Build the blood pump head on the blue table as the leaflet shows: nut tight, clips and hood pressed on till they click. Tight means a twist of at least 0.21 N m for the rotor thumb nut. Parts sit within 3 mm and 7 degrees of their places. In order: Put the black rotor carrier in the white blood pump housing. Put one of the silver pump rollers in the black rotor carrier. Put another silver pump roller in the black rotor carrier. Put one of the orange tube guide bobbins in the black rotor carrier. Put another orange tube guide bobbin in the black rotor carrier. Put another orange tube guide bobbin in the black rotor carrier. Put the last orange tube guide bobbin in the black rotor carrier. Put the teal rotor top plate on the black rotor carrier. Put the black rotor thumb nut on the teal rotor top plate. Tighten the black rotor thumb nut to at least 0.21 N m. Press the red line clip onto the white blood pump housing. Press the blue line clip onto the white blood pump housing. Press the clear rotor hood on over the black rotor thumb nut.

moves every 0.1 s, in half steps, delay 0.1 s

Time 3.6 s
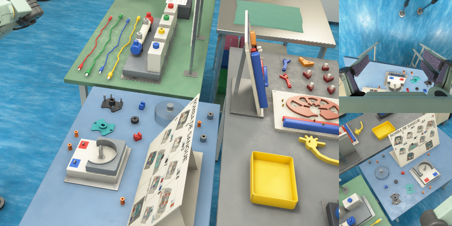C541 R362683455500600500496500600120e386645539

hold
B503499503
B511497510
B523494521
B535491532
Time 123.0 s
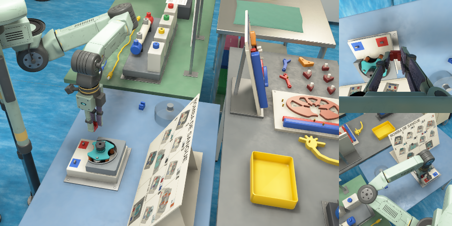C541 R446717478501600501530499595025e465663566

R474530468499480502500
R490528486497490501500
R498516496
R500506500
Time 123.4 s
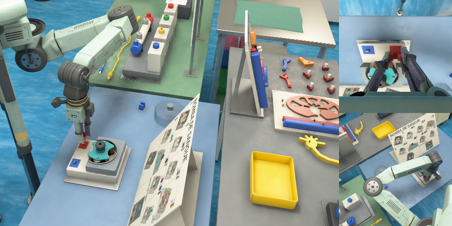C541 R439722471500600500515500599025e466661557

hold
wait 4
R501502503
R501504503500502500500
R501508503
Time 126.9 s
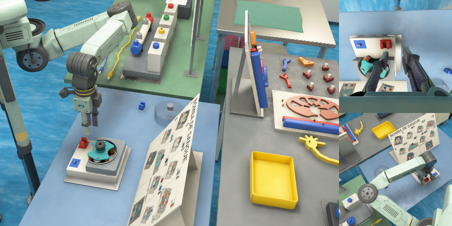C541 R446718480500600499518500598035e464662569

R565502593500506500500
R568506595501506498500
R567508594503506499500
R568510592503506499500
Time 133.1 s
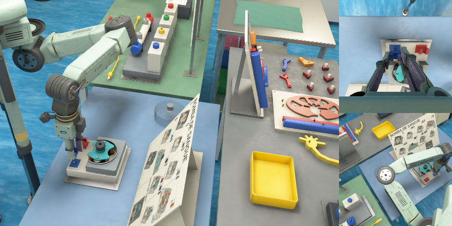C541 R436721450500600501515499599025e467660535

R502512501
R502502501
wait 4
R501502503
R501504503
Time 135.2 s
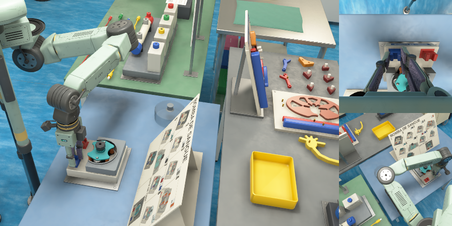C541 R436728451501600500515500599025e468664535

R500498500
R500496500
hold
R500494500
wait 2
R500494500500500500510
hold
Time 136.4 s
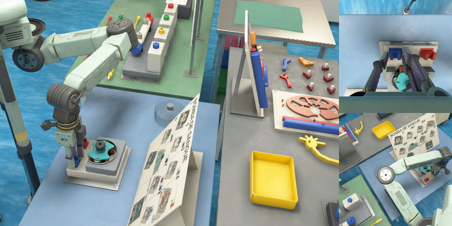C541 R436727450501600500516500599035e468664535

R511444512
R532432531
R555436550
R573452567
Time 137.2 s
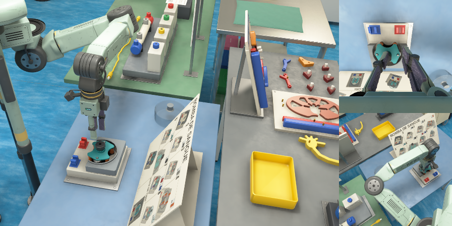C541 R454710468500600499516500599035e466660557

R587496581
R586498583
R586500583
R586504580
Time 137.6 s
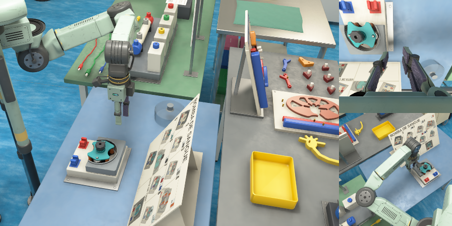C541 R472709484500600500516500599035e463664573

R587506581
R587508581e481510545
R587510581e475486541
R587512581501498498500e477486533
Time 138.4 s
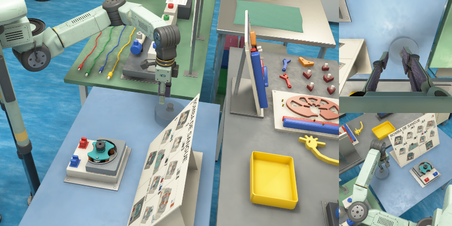C541 R508713517500600500515500599035e456668590

R521532519
hold
R501506498
hold
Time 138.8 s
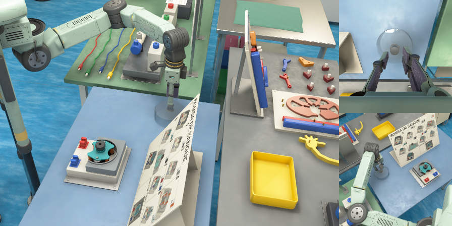C541 R513718523500600500515500599035e456671592

hold
hold
hold
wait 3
R498512499
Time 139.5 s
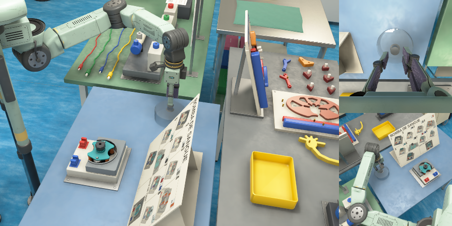C541 R513719522500600500515500599035e456671591

R497524498
R497532498
R498530499
R500528500
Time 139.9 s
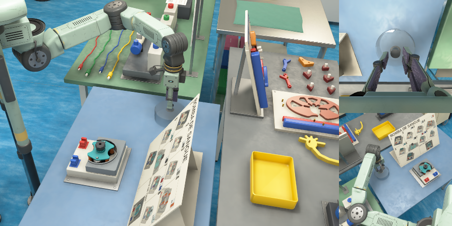C541 R513723522500600500515500599035e456673592

R500522500
R499514502
hold
hold
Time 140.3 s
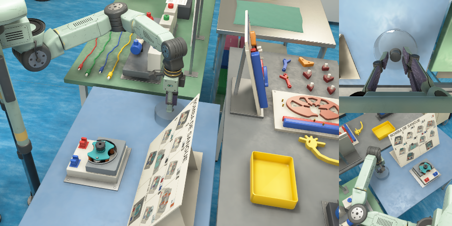C541 R513727522500600500515500599035e457675592

hold
R500500500500500500465
hold
hold
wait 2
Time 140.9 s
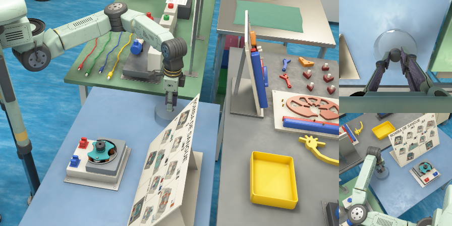C541 R513727522500600500515500599024e457675593

hold
hold
hold
R501488498
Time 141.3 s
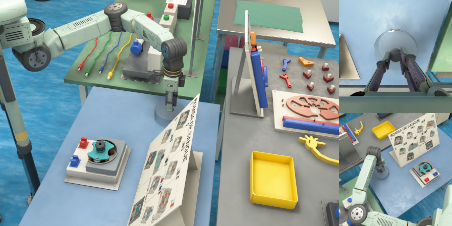C541 R513727522500600500515500599023e457675593

R499466497
R487442487
R471426468
R454426447
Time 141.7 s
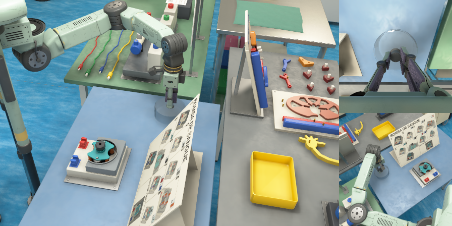C541 R512721521501600500515500599023e456672592

R444436433
R435448424
R430454421
R427462419
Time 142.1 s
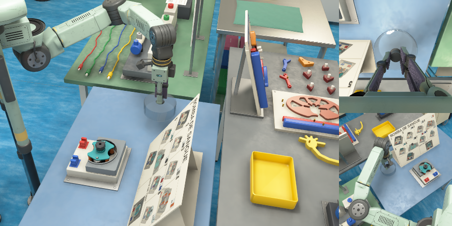C541 R501708509501600500515500599023e457664586

R428466417
R428472417
R427474416
R427480416
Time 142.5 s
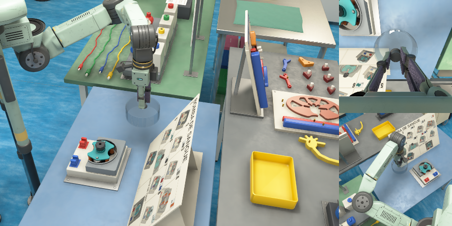C541 R486700492501600501515499599023e460658576

R428484414
R426490413
R425496415
R429510420499500502500e515504425
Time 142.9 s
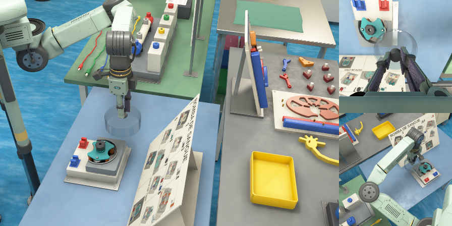C541 R471697474501600501515499599023e462653562

R435528424e521526427
R452542443e518530445
R473546469
R490534490
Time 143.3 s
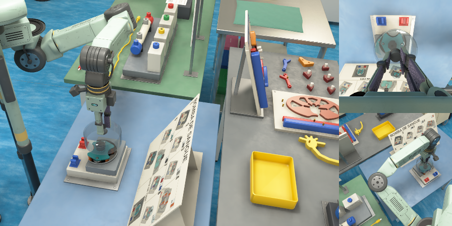C541 R458702459500600501515499599023e465656548

R498520499
hold
hold
hold
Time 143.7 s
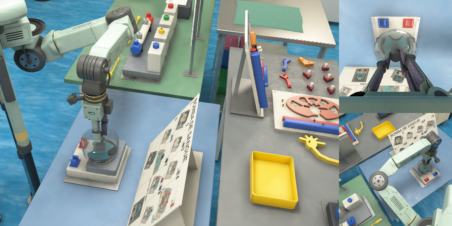C541 R456707458500600500515500599023e466658547

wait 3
R502504501
R502508501
R500512500
R500512500
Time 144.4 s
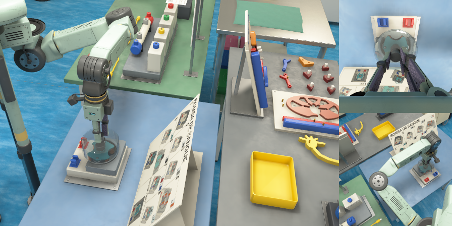C541 R457708458500600500515500599023e466658547

R500516500
R499520502
R499524502
R502524501
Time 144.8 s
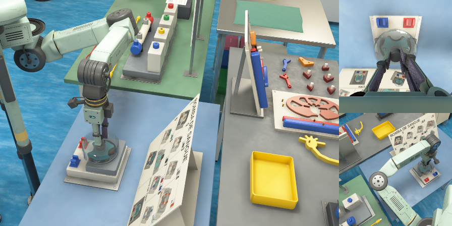C541 R456710458501600500515500599023e467659547

R503526499
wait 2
R502514501
R502504501
R502498501
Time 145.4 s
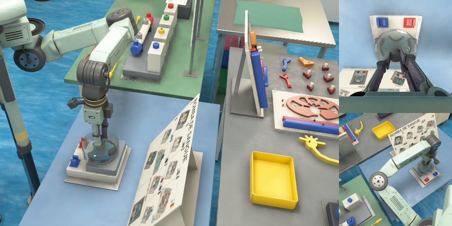C541 R456711458501600500515500599023e467659547

R502496501
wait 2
R502496501502500501527
hold
R502496501
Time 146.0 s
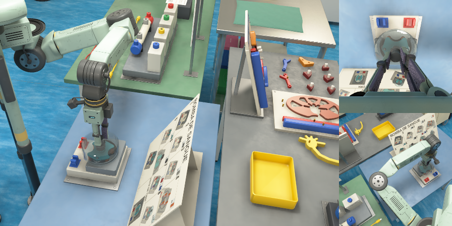C541 R456711458500600500515500599023e467659547

hold
hold
hold
hold
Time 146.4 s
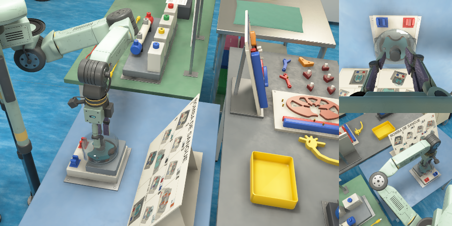C541 R457710458500600500515500599050e467659547

hold
R500492500
R500476500
R500458500
R500440500
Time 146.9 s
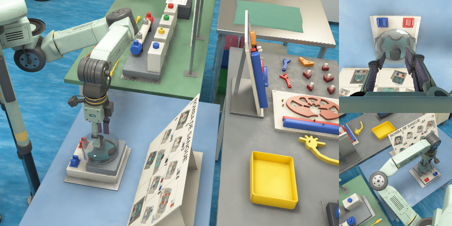C541 R457708458500600500515500599050e466658547

R500428500
R500426500
R500436500
R500454500
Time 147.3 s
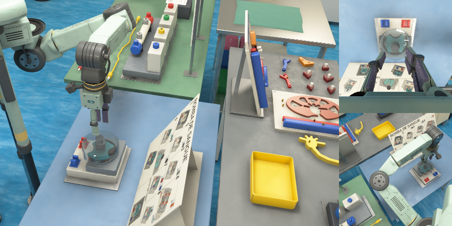C541 R456695458500600500515500599050e464653546

R500472500
R500488500
hold
hold
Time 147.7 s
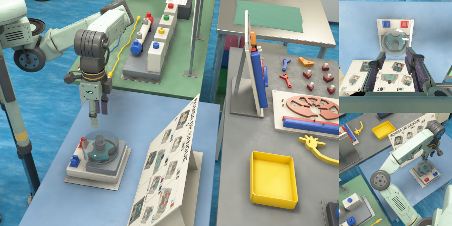C541 R456688458500600500515500599050e463650545

hold
hold
hold
hold
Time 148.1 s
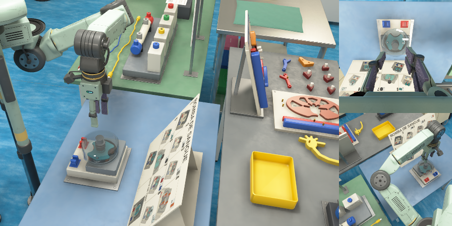C541 R456688458500600500515500599050e463650545

hold
hold
hold
hold
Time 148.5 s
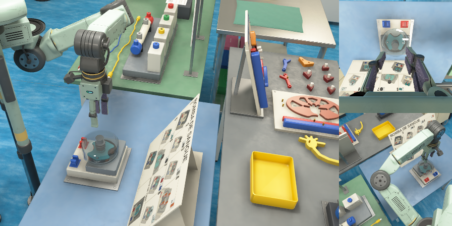C541 R456688458500600500515500599050e463650545

done
